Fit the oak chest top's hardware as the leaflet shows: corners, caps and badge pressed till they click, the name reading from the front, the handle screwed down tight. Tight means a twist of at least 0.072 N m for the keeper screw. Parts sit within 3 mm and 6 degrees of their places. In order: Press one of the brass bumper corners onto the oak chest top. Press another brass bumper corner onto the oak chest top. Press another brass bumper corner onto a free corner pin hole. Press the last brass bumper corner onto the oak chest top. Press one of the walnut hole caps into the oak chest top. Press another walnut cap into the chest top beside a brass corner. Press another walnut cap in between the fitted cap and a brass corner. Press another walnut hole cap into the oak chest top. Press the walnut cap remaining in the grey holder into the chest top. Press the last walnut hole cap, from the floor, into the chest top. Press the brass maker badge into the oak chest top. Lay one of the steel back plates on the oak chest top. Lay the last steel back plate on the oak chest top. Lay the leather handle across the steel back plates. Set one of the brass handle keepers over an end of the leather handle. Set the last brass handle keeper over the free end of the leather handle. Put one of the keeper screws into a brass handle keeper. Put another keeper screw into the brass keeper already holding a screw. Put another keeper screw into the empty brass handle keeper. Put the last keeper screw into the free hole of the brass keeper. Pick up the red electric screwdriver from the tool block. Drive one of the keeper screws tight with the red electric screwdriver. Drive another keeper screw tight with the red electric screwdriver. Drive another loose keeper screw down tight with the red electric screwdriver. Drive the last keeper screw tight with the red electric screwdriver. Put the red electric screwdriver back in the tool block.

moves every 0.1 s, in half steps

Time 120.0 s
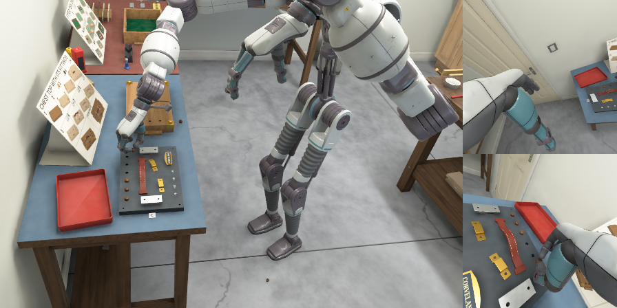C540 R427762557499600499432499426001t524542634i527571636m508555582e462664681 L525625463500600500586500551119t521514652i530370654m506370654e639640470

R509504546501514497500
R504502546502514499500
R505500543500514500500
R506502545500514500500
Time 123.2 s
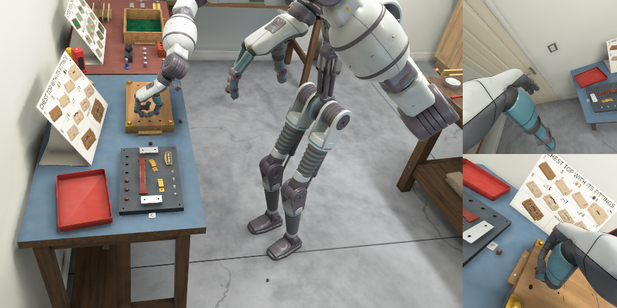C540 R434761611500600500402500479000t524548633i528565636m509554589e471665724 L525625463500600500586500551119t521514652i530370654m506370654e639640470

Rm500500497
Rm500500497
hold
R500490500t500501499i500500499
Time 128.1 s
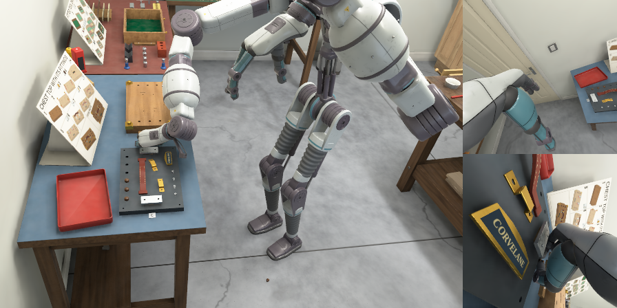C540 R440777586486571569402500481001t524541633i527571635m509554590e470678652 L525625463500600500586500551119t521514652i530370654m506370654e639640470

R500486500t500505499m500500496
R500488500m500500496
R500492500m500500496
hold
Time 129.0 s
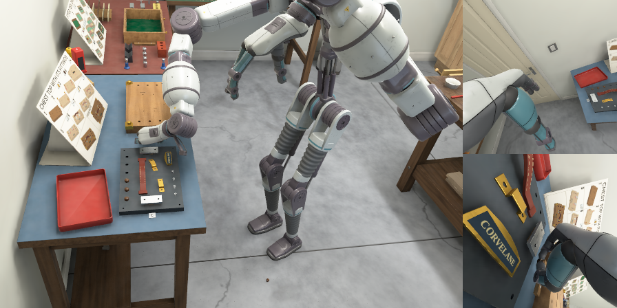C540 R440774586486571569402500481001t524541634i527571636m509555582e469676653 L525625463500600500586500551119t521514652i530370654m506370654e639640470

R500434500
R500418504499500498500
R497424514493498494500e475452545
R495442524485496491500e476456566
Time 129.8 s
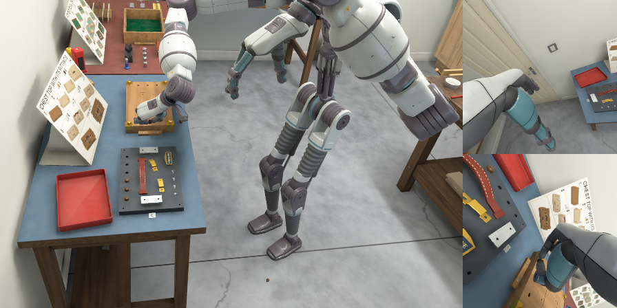C540 R439754592491586551404506472001t524541634i527571636m509555581e462662678 L525625463500600500586500551119t521514652i530370654m506370654e639640470

R493494529466490482500e502492610
R493496531466490482500e510494611
R492500534466490482500e514496611
R492498534466490482500e520496609
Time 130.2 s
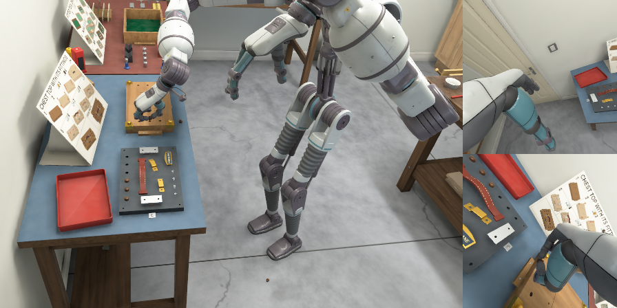C540 R438753597499596529408510463001t524541634i527571636m509555581e463661701 L525625463500600500586500551119t521514652i530370654m506370654e639640470

R492502534466488480500e524496605
R492500532466488480500
R492502534466490482500
R492502534466490482500
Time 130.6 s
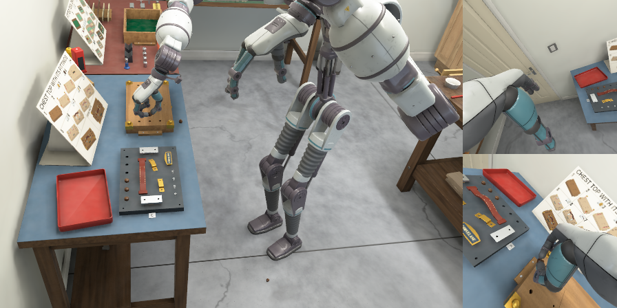C540 R437753603511599507413513453001t524541634i527571636m509555581e468660721 L525625463500600500586500551119t521514652i530370654m506370654e639640470

R492502534466490480500
R490502532464490481500
R490502532464488482500
R491504534466488482500e524488553
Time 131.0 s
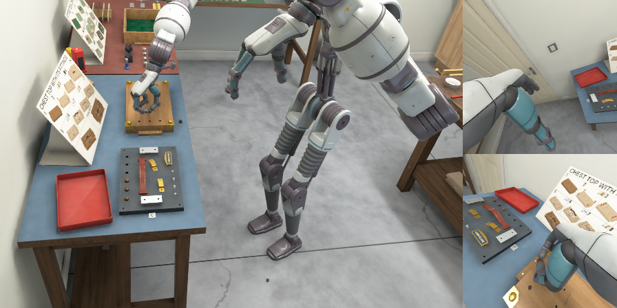C540 R436753609524596485419511442001t524541634i527571636m509555581e475659736 L525625463500600500586500551119t521514652i530370654m506370654e639640470

R492504532466490482500
R491504530468492481500e524506538
R492504527469492483500e529528533
R491504525470492485500e529546529
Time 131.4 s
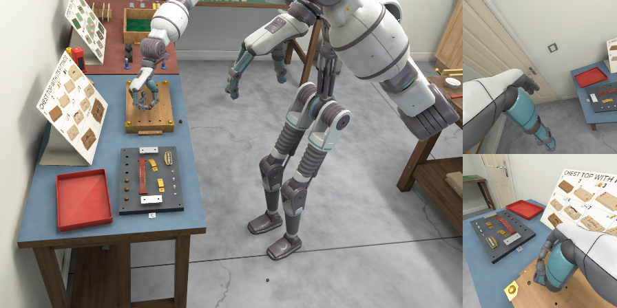C540 R435752614537587467425507435001t524541634i527571636m509555581e480660744 L525625463500600500586500551119t521514652i530370654m506370654e639640470

R495510524472492484500
R493512520469490483500
R490516517470492486500
R494546518481496491500
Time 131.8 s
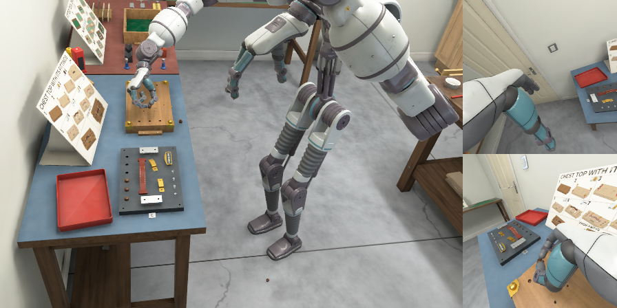C540 R435754618549574453430501429001t524541634i527571636m509555581e485672747 L525625463500600500586500551119t521514652i530370654m506370654e639640470

R498564516491498495500
R499558509
R499540503
R502520499
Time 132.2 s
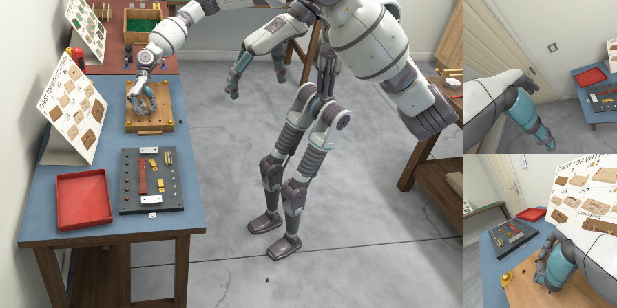C540 R434765620551571451431500428001t524541634i527571636m509555581e488681745 L525625463500600500586500551119t521514652i530370654m506370654e639640470

hold
hold
hold
R500502500499500498500
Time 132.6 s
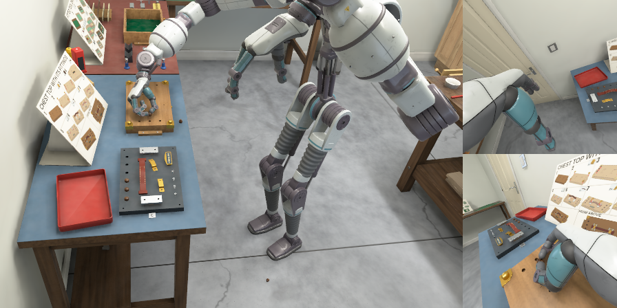C540 R434766620551571451431500428001t524541634i527571636m509555581e488681745 L525625463500600500586500551119t521514652i530370654m506370654e639640470

R498502501498500496500
R500504500498500494500
R500506500498500494500
R500510500
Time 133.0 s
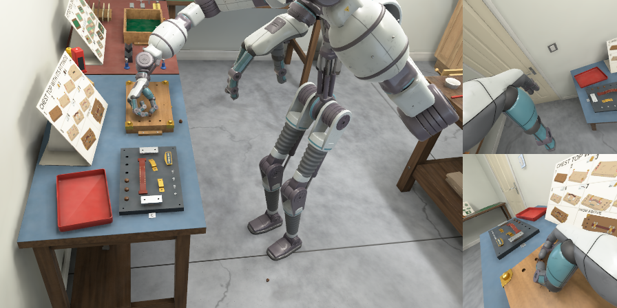C540 R434766620553569450431501428001t524541634i527571636m509555581e488683744 L525625463500600500586500551119t521514652i530370654m506370654e639640470

R500508500
R502506499
hold
hold
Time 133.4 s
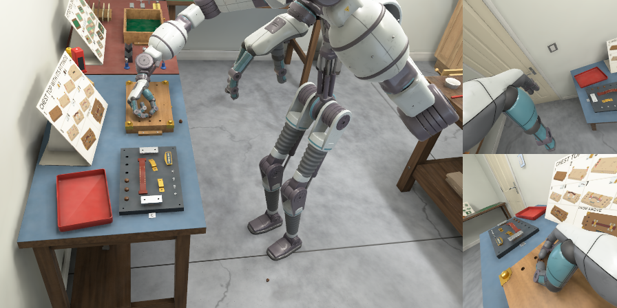C540 R434768620553568450431501428001t524541634i527571636m509555581e488684743 L525625463500600500586500551119t521514652i530370654m506370654e639640470

R499500498
hold
hold
Rt501504498
Rt500502499i500498499
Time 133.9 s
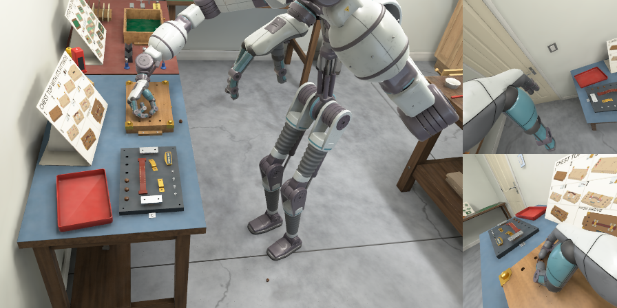C540 R434768620553568450431501428001t524541634i527571636m509555581e488684743 L525625463500600500586500551119t521514652i530370654m506370654e639640470

Rt500499500i500501500
hold
Rt500499500i500501500
Rt500498500i500503500m500500501
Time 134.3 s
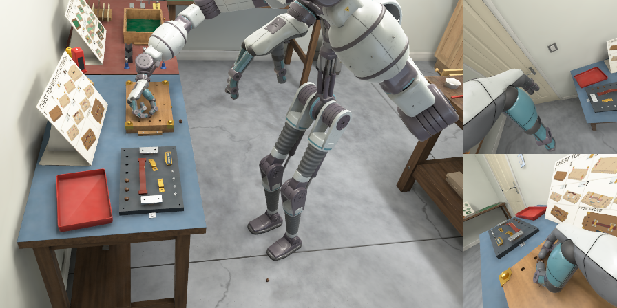C540 R434768620553568450431501428003t524540634i527572636m509555581e488684743 L525625463500600500586500551119t521514652i530370654m506370654e639640470

Rt500495500i499506500m500499506
Rt500493500i499509500m500500507
Rt500496500m500500507
Rm500500506
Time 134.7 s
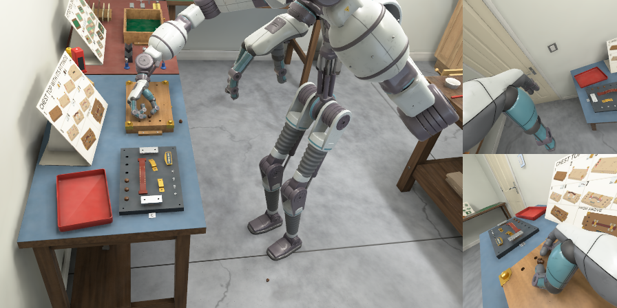C540 R434768620553568450431501428013t524535634i526581636m509555589e488684743 L525625463500600500586500551119t521514652i530370654m506370654e639640470

Ri500501500
Rm500500503
hold
R500494500
R500484500
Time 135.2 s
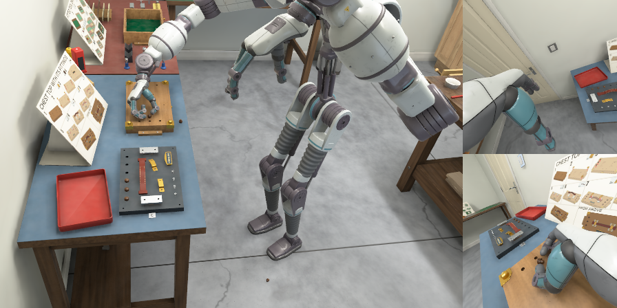C540 R434767620553568450431501428013t524535634i526582636m509554593e488684743 L525625463500600500586500551119t521514652i530370654m506370654e639640470

R500476500
R501472502
R499462503
R498448501
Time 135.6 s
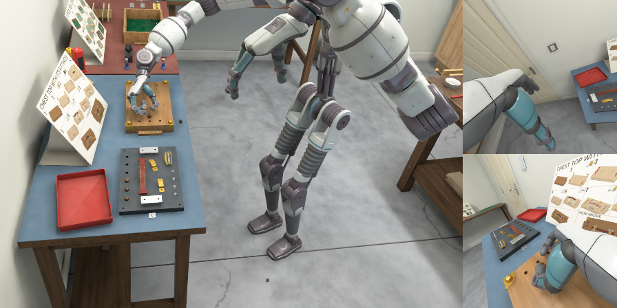C540 R434761620553568450431501428013t524535634i526582636m509554593e488680746 L525625463500600500586500551119t521514652i530370654m506370654e639640470

R500448500
R502462499
R500480500
hold
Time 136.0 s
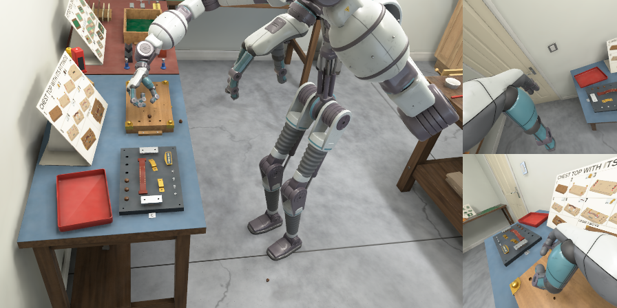C540 R434753620553569450431501428013t524535634i526582636m509554593e488676748 L525625463500600500586500551119t521514652i530370654m506370654e639640470

hold
R500500500503500503500
R500498500508500510500
R502498499515500515500
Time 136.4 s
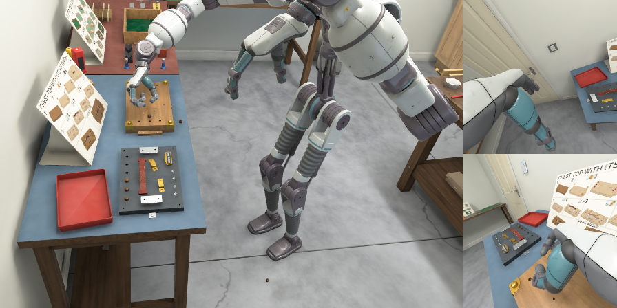C540 R434753620551571452431501428013t524535634i526582636m509554593e487674748 L525625463500600500586500551119t521514652i530370654m506370654e639640470

R503496497519500520500
R503496497523500523500e483448501
R503496497525500524500
R501496497526500526500
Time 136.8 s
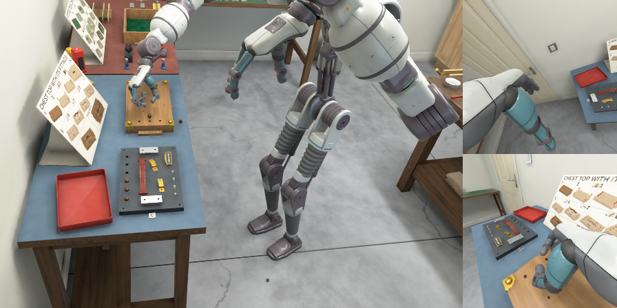C540 R435753620541583462430502428013t524535634i526582636m509554593e484665748 L525625463500600500586500551119t521514652i530370654m506370654e639640470

R504498498527500528500
R503496497527500528500
R503496497529500527500
R503498497529500527500
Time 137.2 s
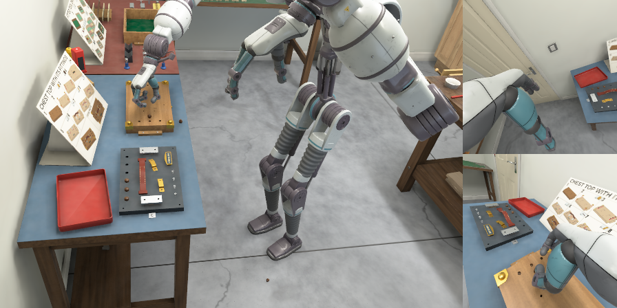C540 R435753620521596482430502429013t524535634i526582636m509554593e482660747 L525625463500600500586500551119t521514652i530370654m506370654e639640470

R502500495527502528500
R502500495527502528500
R504500494527500528500e485506474
R502500495527500528500
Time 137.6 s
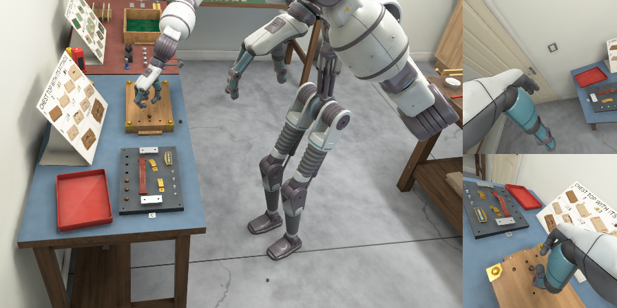C540 R434753620502600500429501430013t524535634i526582636m509554593e479661743 L525625463500600500586500551119t521514652i530370654m506370654e639640470

R502502495529500527500
R507504495529500527500
R505504496529500527500
R505506496529500527500
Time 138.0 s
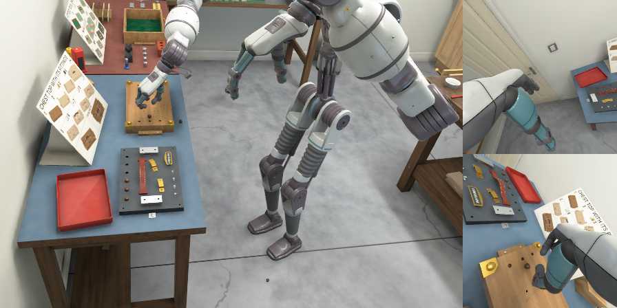C540 R434753619485597517428501430013t524535634i526582636m509554593e476664736 L525625463500600500586500551119t521514652i530370654m506370654e639640470

R505506496529500527500
R507506497529500527500e481516449
R505508496529500527500e481516445
R505508496529502527500e482520442
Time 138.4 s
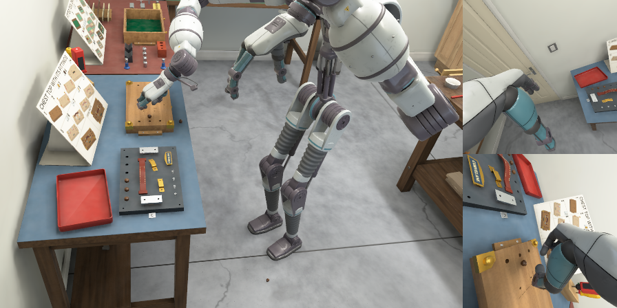C540 R434753619464586537428500430013t524535634i526582636m509554593e473667727 L525625463500600500586500551119t521514652i530370654m506370654e639640470

R506512498528502525500
R504520498524500522500
R502530499520500516500
R502536499512500508500
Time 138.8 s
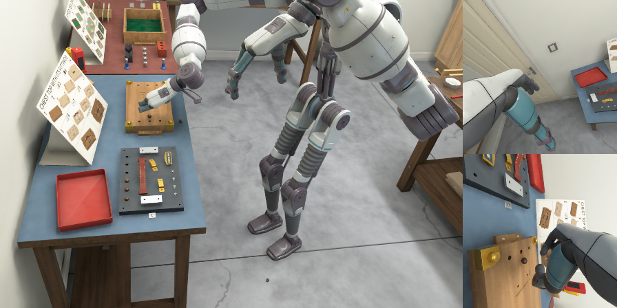C540 R434756620452572550428500431013t524535634i526582636m509554593e471673717 L525625463500600500586500551119t521514652i530370654m506370654e639640470

R501534502
R501520502
R501508502
hold
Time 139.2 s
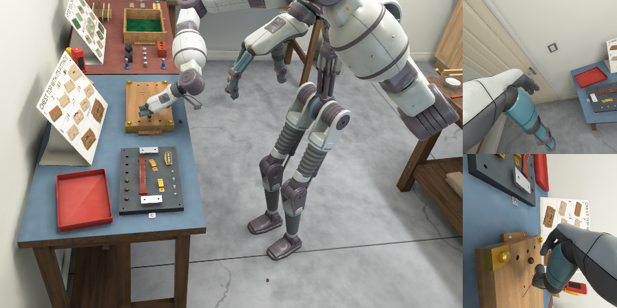C540 R434760620451570551428500431013t524535634i526582636m509554593e471675715 L525625463500600500586500551119t521514652i530370654m506370654e639640470

hold
R500514500
R500524500
R500526500e499508492
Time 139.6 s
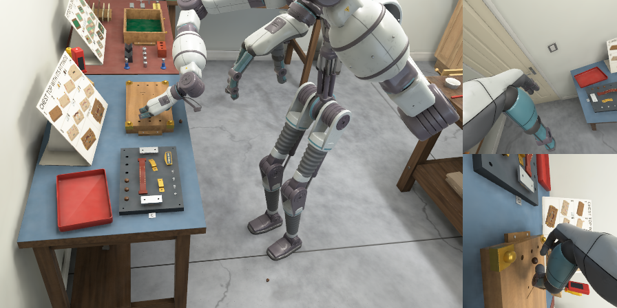C540 R434763620451570552428501431013t524535634i526582636m509554593e471677714 L525625463500600500586500551119t521514652i530370654m506370654e639640470

R499516498e499504492
R499512498e500504496
R500510500e501504497
R503508501
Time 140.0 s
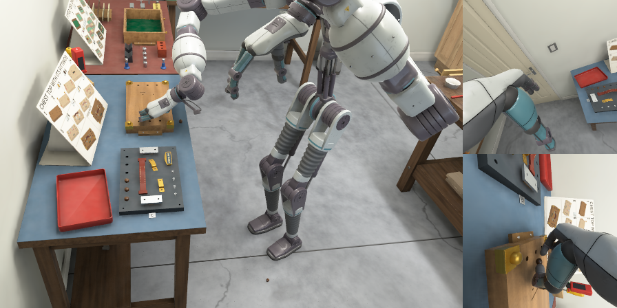C540 R434766620451570551428500431013t524535634i526582636m509554593e471677713 L525625463500600500586500551119t521514652i530370654m506370654e639640470

hold
R500500500
Rt500502500i500498500
Rt500505500i500495500
Ri500495500
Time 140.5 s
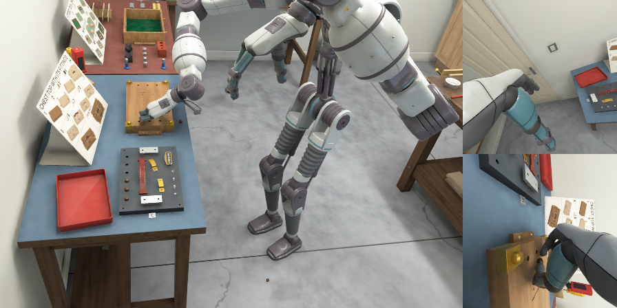C540 R434767620451570551428500431008t524538634i526579636m509554593e471678713 L525625463500600500586500551119t521514652i530370654m506370654e639640470

Ri500495500
Ri501494500
Ri501495500
Rt500503500i501494500
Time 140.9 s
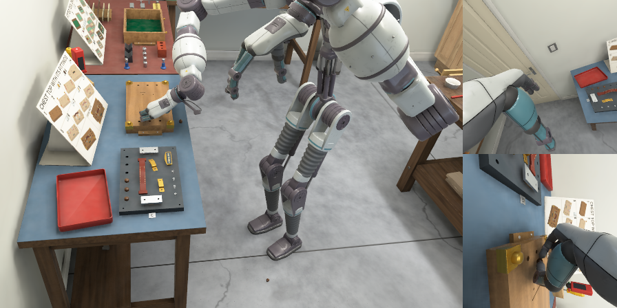C540 R434767620451570551428500431003t524540634i527572636m509554593e471678713 L525625463500600500586500551119t521514652i530370654m506370654e639640470

Rt500504500i500494500
Rt500500499i500499499
Rt501502498i501498498m500500499
Rt501503497i501497497m500499496
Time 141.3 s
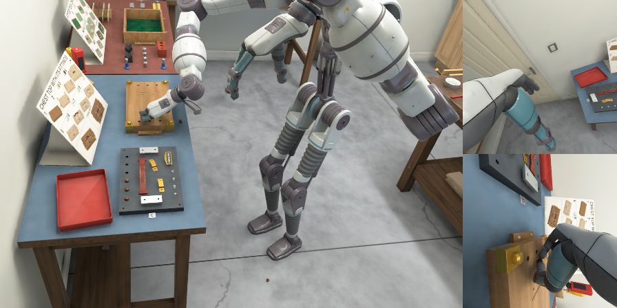C540 R434767620451570551428500431002t524540633i527571635m509554592e471678713 L525625463500600500586500551119t521514652i530370654m506370654e639640470

R498494501
R500488500t500504499m500500496
R500484500i500496499m500500496
R500488500m500500496
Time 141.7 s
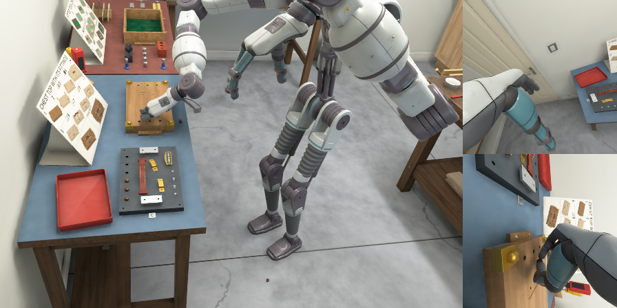C540 R434764620451570551428500431001t524541634i527570636m509554587e471677714 L525625463500600500586500551119t521514652i530370654m506370654e639640470

R499492498
Rt501504498m500500496
hold
R500500500
